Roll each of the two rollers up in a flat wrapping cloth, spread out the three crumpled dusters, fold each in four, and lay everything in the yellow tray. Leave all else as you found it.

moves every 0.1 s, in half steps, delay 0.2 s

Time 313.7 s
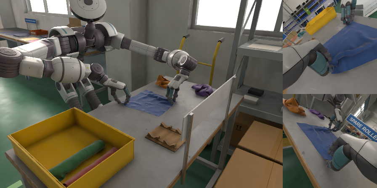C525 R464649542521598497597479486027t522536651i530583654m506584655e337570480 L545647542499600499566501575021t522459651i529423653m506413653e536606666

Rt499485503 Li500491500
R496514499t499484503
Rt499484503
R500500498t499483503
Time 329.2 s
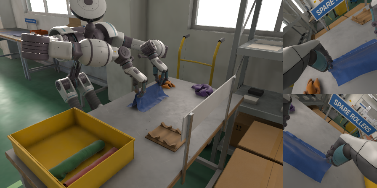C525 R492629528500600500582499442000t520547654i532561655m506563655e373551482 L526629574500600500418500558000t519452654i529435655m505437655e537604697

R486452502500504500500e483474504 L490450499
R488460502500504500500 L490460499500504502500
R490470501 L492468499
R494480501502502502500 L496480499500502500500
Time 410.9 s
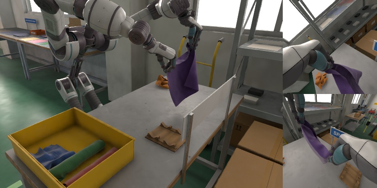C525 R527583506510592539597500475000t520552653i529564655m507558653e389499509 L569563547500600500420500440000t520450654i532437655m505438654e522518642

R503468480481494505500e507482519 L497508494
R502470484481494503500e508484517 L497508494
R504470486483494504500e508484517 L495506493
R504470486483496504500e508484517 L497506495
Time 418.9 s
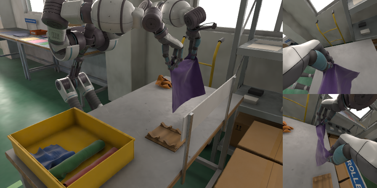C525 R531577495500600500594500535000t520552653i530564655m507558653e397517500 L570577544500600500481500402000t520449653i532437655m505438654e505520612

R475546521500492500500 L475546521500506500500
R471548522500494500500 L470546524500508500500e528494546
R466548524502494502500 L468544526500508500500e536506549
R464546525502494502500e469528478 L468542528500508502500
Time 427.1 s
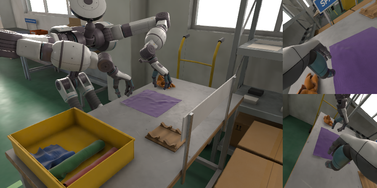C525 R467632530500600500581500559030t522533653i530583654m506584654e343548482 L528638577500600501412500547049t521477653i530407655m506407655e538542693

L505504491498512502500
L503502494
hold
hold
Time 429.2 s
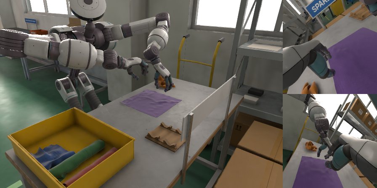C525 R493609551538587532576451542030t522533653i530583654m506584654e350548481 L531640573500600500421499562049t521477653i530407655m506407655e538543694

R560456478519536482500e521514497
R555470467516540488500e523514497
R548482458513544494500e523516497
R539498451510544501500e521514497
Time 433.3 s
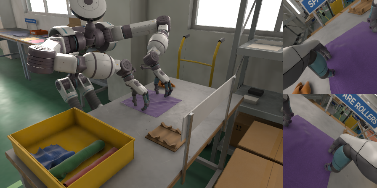C525 R493650527499600501578501438049t521523653i530593654m506593654e378566481 L530650573500600500421500562049t521477653i530407655m506408654e539549691

Rm500501501
Li500499500m500499500
Rt500503500i500499500m500499500 Lt500498500i500501500m500501500
Rt500506500i500496500m500496500 Lt500495500i500504500m500504500
hold
Rt500505500i500496500m500496500 Lt500496500i500504500m500504500
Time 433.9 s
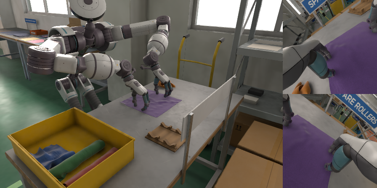C525 R493650527500600500578500438048t521524653i530592654m506592654e378567481 L530650573500600500421500562048t521476653i530407654m506408654e539549691

Rt500504500i500496500m500496500 Lt500497500i500504500m500504500
Rt500504500i500496500m500496500 Lt500497500i500504500m500504500
Rt500504500i500496500m500496500 Lt500497500i500504500m500504500
Rt500504500i500496500m500496500 Lt500496500i500504500m500504500
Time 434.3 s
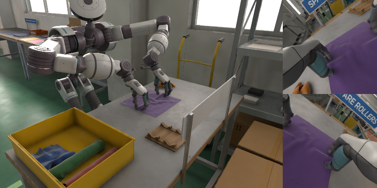C525 R493650528500600500578500438037t521530653i530587654m506586654e378567481 L530650573500600500421500562038t521472653i530413654m506413654e539549691

Rt500504500i500496501m500496501 Lt500496500i500504500m500504500
Rt500505500i500496501m500496501 Lt500496500i500504500m500504500
Ri500495500m500495500 Lt500496500i500504500m500504500
Rt500505500i500493500m500494500 Lt500496500i500504500m500504500
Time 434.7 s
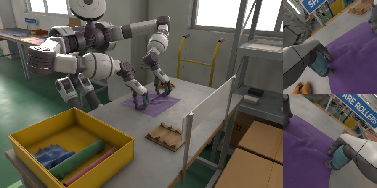C525 R493650528500600500578500438029t521533653i529583655m506582654e378567481 L530650573500600500421500562031t522468653i529417654m506418654e539549691

Rt500505500i500494500m500495500 Lt500496500i500504500m500504500
Rt500505500i500494500m500495500 Lt500496500i500504500m500504500
Rt500505500i500494500m500495500 Lt500496500i500504500m500504500
Rt500505500i500494500m500495500 Lt500495500i500504500m500504500
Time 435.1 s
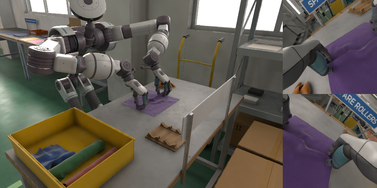C525 R493650527500600500578500438014t521540653i529575655m506575655e378567481 L530650573500600500421500562020t521463653i529423654m506423654e539549691

Rt500505500i500494500m500495500 Lt500495500i500504500m500504500
Rt500505500i500494500m500495500 Lt500495500i500504500m500504500
Rt500505500i500494500m500495500 Lt500495500i500504500m500504500
Rt500506500i500494499m500495500 Lt500495500i500504500m500504500
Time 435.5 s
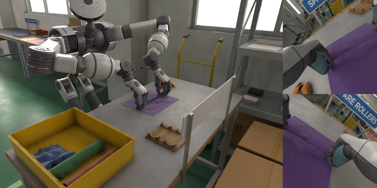C525 R493650527500600500578500438002t522546654i529567655m506568655e378567481 L530650573500600500421500562010t521458653i529428654m506429654e539549691

Rt500504499m500494499 Lt500495500i500504500m500504500
Rt500510497i500492497m500496498 Lt500495500i500504501m500504501
Rt502522492i499484494m500493496 Lt500494499i500504500m500504500
Rt503532488i499478491m501490495 Lt500493500i501506500m500505500
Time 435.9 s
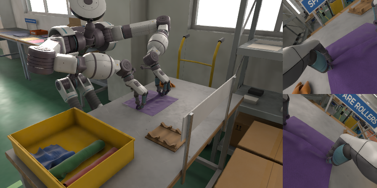C525 R493650528500600500578500438000t522545655i530565656m506564655e378567481 L530650573500600500421500562001t521454654i529432655m506433654e539549691

Rt503534487i499477490m501489495 Lt501492497i500505498m500502498
Lt502480493i499514495m500507497
Lt503469487i498521491m501511494
Rt504533486i499477490 Lt504466486i499523490m501512495
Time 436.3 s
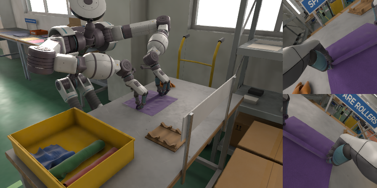C525 R493650528500600501578501438000t521546654i529564655m505564655e378567481 L530650573500600500421500562000t521453654i530434655m506435655e539549691

hold
hold
hold
hold
hold
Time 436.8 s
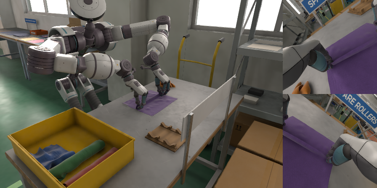C525 R493650528500600500578501438000t521547654i530564655m505564655e378567481 L530650573500600500421500562000t519452654i529436655m506437655e539549691

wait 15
R500502498 L502502502
R500496498 L502496502
R500490500 L502488500
R500482500 L500480500
R500476500 L500476500
R500474500 L500476500
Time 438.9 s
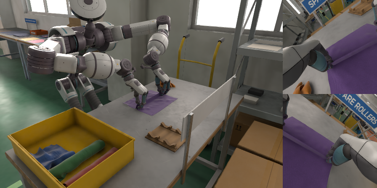C525 R493649528499600501578501438000t521547654i530564655m505564655e378566481 L530649573500600500421499562000t519452654i529436655m506437655e539548692

R500478502 L500478500e496482501
R500482500 L500482500
R500486500 L500486500
R500492500 L500492500
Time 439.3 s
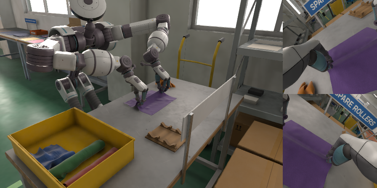C525 R493644528500600500578501438000t521547654i530564655m505564655e377564481 L530644573500600500421500562000t519452654i529436655m506437655e539546693

hold
hold
hold
R500490500e498490500 L500490500
R498478500e498480502 L498478502
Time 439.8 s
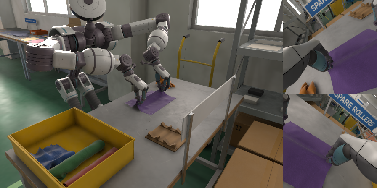C525 R493642528499600500578501438000t521547654i530564655m505564655e377563481 L530642573500600500421500562000t519452654i529436655m506437655e538544693

R496466499 L496466501
R496458501 L494458501
R492454501 L492454501
R492448501 L492448501
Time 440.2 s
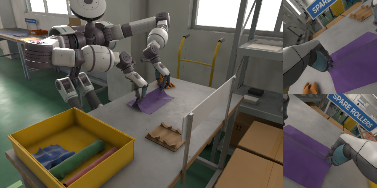C525 R493638528500600500578501438000t521547654i530564655m505564655e376560481 L530638573500600500421500562000t519452654i529436655m506437655e538542694

R490448501e484470502 L488448502
R488448502 L484446502e498498516
R485448504 L481448503
R483452504 L483454506
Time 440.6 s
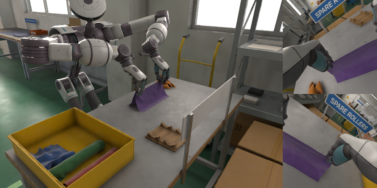C525 R491626528500600500578501438000t521547654i530564655m505564655e373556481 L527626573500600500421500562000t519452654i529436655m506437655e536538696

R486454502e485474504 L486454502
R486464502e484476502 L486464502
R490472503 L488474502
R494480501 L492482501
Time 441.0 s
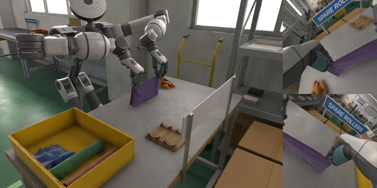C525 R488617528500600500578500438000t521547654i530564655m505564655e370551481 L524617574500600500421500562000t519452654i529436655m506437655e535537699

hold
L500498500
hold
hold
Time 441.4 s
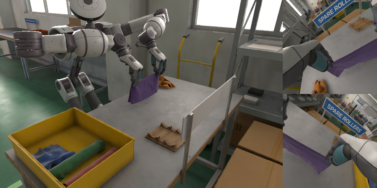C525 R486613529500600500578501438000t521547654i530564655m505564655e368549482 L522613574500600500421500562000t519452654i529436655m506437655e535535699

hold
hold
hold
hold
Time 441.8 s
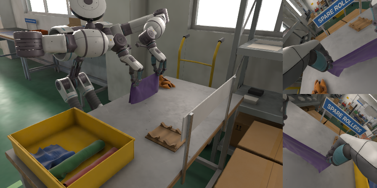C525 R486613529499600500578501438000t521547654i530564655m505564655e368549482 L522613574500600500421500562000t519452654i529436655m506437655e535535699

hold
hold
hold
hold
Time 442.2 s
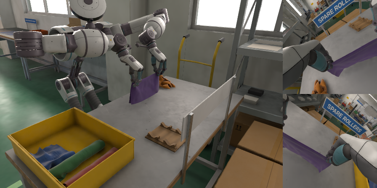C525 R486613529499600500578501438000t521547654i530564655m505564655e368549482 L522613574500600500421500562000t519452654i529436655m506437655e535535699

hold
hold
hold
hold
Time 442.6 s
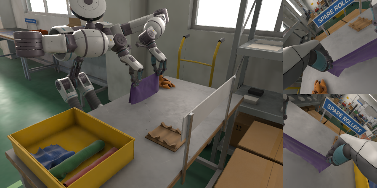C525 R486613529499600500578501438000t521547654i530564655m505564655e368549482 L522613574500600500421500562000t519452654i529436655m506437655e535535699

R502508498 L503508496
R507518495 L507518495
R511528491 L511528491
R514534488 L516534490e505510491
R519538482 L520538485502500502500
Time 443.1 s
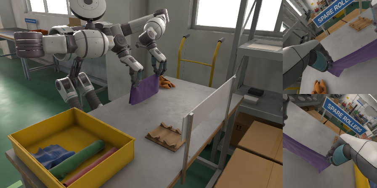C525 R487615528499600500578501438000t521547654i530564655m505564655e368550482 L523615574500600500421500562000t519452654i529436655m506437655e535535699

R525536479502500502500 L525536479
R530534476505500505500e522512501 L528532476503500505500
R532530474505500507500e522506501 L530532474505500507500
R530530474505500507500e522508501 L532530474505500507500
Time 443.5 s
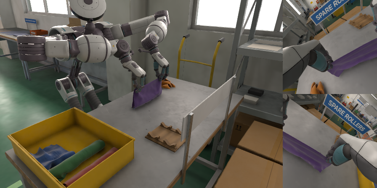C525 R491622525498600501578502438000t521547654i530564655m505564655e371554481 L527622571499600501421498562000t519452654i529436655m506437655e537538695

R530530474505500505500e522514501 L532530476503500505500
R530532474503500505500e522512501 L530532476503500505500
R530534476503500505500 L530534476503500505500
R530530476503500505500 L530532474503500505500
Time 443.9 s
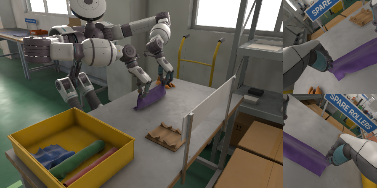C525 R497629520493600505578508438000t521547654i530564655m505564655e376555482 L533629566494600505422492562000t519452654i529436655m506437655e538541689

R528534476505500505500 L530534476503500506500e502510468
R530534476505500505500 L530532476503500506500e502514468
R530532476503500505500 L530530476503500505500e502516468
R530532476503500505500 L530532476505500505500e502516468
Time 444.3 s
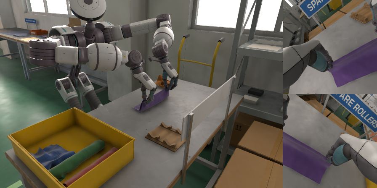C525 R503635516490599508578513438000t521547654i530564655m505564655e382559482 L539635561490599508422488561000t519452654i529436655m506437655e539544683

R532530474505500505500 L532530474505500505500
R532528472505500507500 L532528472505500507500
R532528472505500507500 L534526472505500507500
R530522476503500505500e531510508 L530524476503500506500
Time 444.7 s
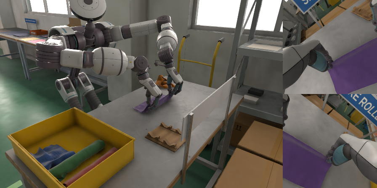C525 R510642510485598512577519439000t521547654i530564655m505564655e388562484 L546642556485598512423481561000t519452654i529436655m506437655e539547676

R525520479503500505500e525508507 L525520481503500505500
R518514486e523502507 L518514486
R512508489502500502500e512506504 L512508489502500500500
R505504495e506506501
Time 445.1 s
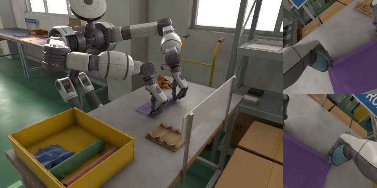C525 R515647506481597515576524440000t521547654i530564655m505564655e395565486 L551647551481597515424476560000t519452654i529436655m506437655e540552669

Re502502500 L502502500500500500500e500498498
L502498500
hold
hold
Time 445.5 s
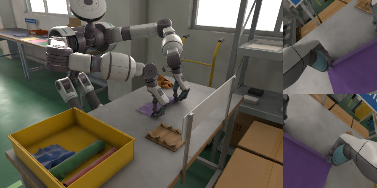C525 R517649504479596516576526440000t521547654i530564655m505564655e397566486 L553649550480597516424474560000t519452654i529436655m506437655e540553667

hold
R502500498498500498500 L500500498498500498500
R502500498497500495500t503525490i499484493m501495496 L502500498497500495500t505476490i500515493m500505496
R502500498495500493500t501506496i500501498m501507498 L504500499495500493500t503495497i500498498m500492499
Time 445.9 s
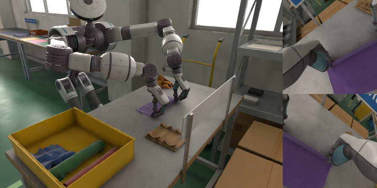C525 R517649504479597516576526440000t521547654i530564655m505564655e397565486 L554649550480597516424474560000t519452654i529436655m506437655e540552667

R505500497493500491500t500489499i500509499m501513500 L505500497493500491500t502512500i500485500m500487500
R505500497491500491500t500484500i500518501m500514500 L505500495491500491500t502517500i499482501m500485500
R507500495491500489500t500483501i500518500m500514501 L507500495491500491500t501518501i500484500m500486501
R507500495491500489500t500493500i500510500m500508500 L506500497491500489500t500508500i500494499m500492500
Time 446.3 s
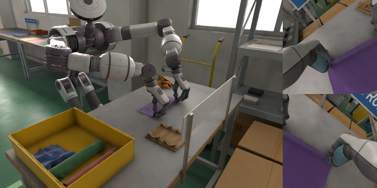C525 R518649503483598513577522440000t521548653i530567655m506568654e396566486 L554649549484598514423479560000t520451652i530433654m506432654e540552668

R507500493491500489500i500502499m500503500 L507500495489500488500m500497500
R509498491489500488500t500501500 L509500491489500488500
R514498488491500489500e498498500 L514498488491500489500t500499500e500500502
R520496485491500491500 L521496483493500491500e499498494
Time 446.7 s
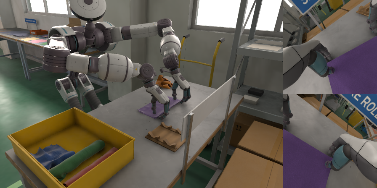C525 R520649502492599506578511439031t521532653i530584655m506584655e394566485 L556649548492599506422490562031t522468653i530416654m506417654e540553670

R523492481493500491500 L523494481493500493500e499500492
R516496488 L516498488497500495500
L507496495
hold
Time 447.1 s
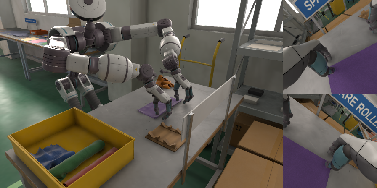C525 R524648499499600501579501438030t521533653i530583654m506583654e394567485 L560648544499600501421498562030t522467653i530417654m506417654e540553669

hold
R508470499500490500500t500498500i500502500m500502500 L506472503498508500500
R516442500500478500500t500495500i500505500m500505500 L513446506498516500500
R515438508500470498500t500492500i500509500m500508500e490470499 L515432522500520500500e498466542
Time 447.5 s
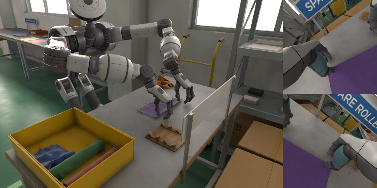C525 R525648498500600500579500438030t521533653i530583654m506583654e394567485 L561647544500600500421500562030t522467653i530417654m506417654e540553669

R505462519500468500500t500490500i500510500m500510500 L511440540500518500500e498470556
R499478522500466500500t500489500i500511500m500511500 L507450551500518500500e499478568
R499488524500466500500t500491500i500508500m500508500 L506460559500516500500e498486574
R499490524502466500500m500505500 L504462561500516502500e496488574
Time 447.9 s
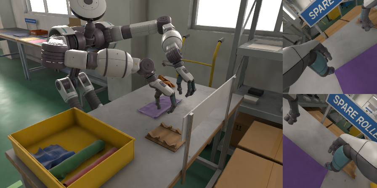C525 R528637500500600500589500454047t521525653i530592654m506592655e393562485 L564636548500600500430500571030t522467653i530417654m506417654e540548678

R498488526502466500500 L504460561500516502500e494490576
R497486524502466500500 L503460563502516502500e492492576
R497488524502468500500 L501462563502514500500e490494571
R499486524502468500500 L503462563500514500500e488498571
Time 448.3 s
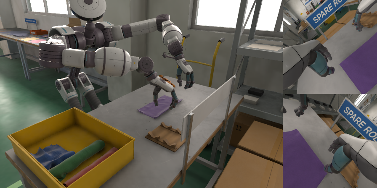C525 R527635505500600500597500478063t521516653i530600654m506600655e390561484 L564627560501600500439501579030t522467653i530417654m506417654e538545693

R498488526500466500500 L501466563500516502500e486500573
R498492528500466500500 L501472567500516502500e484502572
R498494528502466500500 L497478568502514502500e484510572
R500500530502466500500 L494484572502512500500e482514572
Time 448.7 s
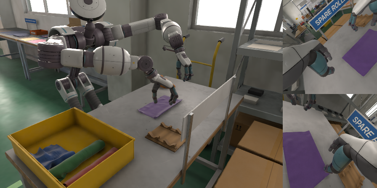C525 R526632510500600499600500502063t521516653i530600654m506600655e389562484 L564620574501600500448501585030t522467653i530417654m506417654e536544709

R500504532502466500500 L492490572502514500500e480518572
R499506534502468500500 L492492572500514502500e478522570
R499506534502468500500 L492492572500512502500e476524569
R499506534500466500500 L490494573502512502500e472520571
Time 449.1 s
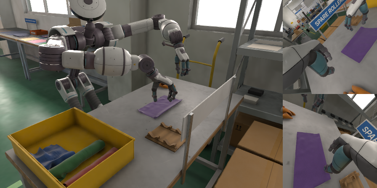C525 R526632517500600500596500526064t521516653i530600654m506600655e391565484 L563616588501600500457500590030t522467653i530417654m506417654e531547724

R499506534500466500500 L490494573502512502500
R499508534500466500500 L490494571500514502500
R501502535502466500500e525514507 L492492570500514500500e473542563
R499506534502468502500 L492492572502512500500
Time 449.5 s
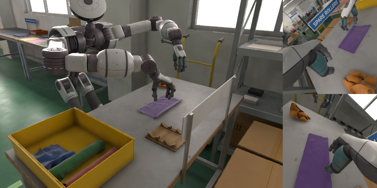C525 R526633523500600500589500546064t521516653i530600654m506600655e394570485 L561615602500600500464500593030t522467653i530417654m506417654e526552739

R500506532500468502500 L490494571502512502500
R498508530500470502500 L491494563500512502500
R501504524500476500500 L493494553500510500500
R502502518500482500500 L495496538502506500500
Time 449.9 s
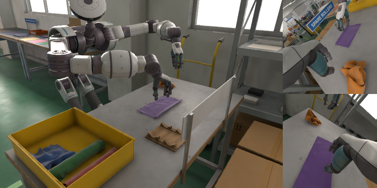C525 R525634531500600500573500568064t521516653i530600654m506600655e399573487 L558613618500600500474500597030t522467653i530417654m506417654e519560752

R500502512502488500500 L496498526502504502500
R499502506 L498498512
hold
hold
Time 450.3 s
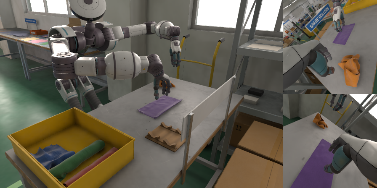C525 R525634535500600500563500578064t521516653i530600654m506600655e402575488 L557612627500600500479500598030t522467653i530417654m506417654e514564759

hold
R500508500
R502518500
R502530498e502508500
R502536498
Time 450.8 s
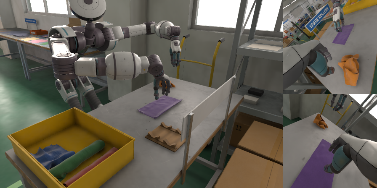C525 R525635535500600500562500578064t521516653i530600654m506600655e402576488 L557612628500600500479500598030t522467653i530417654m506417654e513564759

R502542500
R502544500
R502542500
R502536500
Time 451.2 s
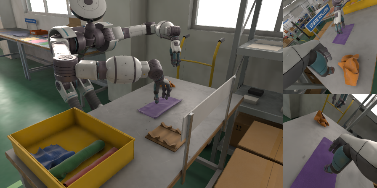C525 R526642535500600500562500578064t521516653i530600654m506600655e403579489 L557612628500600500479500598030t522467653i530417654m506417654e513564759

R502524500
R500518500e504502503
hold
R500506500
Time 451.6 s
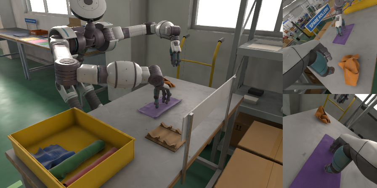C525 R526649535500600500562500578064t521516653i530600654m506600655e403584489 L557612628500600500479500598030t522467653i530417654m506417654e513564759

hold
hold
Rt500504500i500498500m500499501
Rt500507500i500495500m500496501
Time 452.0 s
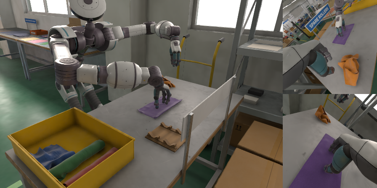C525 R526650535501600501562499578064t521516653i530600654m506600654e403583489 L557612628500600500479500598030t522467653i530417654m506417654e513564759

hold
Rt500505500i500495500m500495500
Rt500504500i500495500m500495500
Rt500504500i500495500m500495500
Rt500504500i500495500m500495500
